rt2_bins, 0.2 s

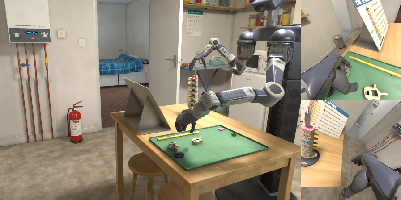R 352 -421 1039, 0 0 -100, 100 0 0, 96, tips 15 -12 123, 21 106 124, 4 106 125, -13 107 122, -28 104 102. L 590 347 828, -12 -39 -91, -96 29 0, 32, tips 14 -14 124, 15 -79 125, 6 -44 74, -10 -41 64, -22 -40 58. Base. Camera 822 1497 1275, -5 -97 -25, -100 5 1

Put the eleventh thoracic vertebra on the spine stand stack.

0 128 128 128 128 128 128 0 128 128 128 128 128 128 128 128 128 128 128 128 128 128 128 146 132 128 123 128 168 168 128 128 128 128 128 128 128 128 128 128 128 128 129 128 129 128 128 128
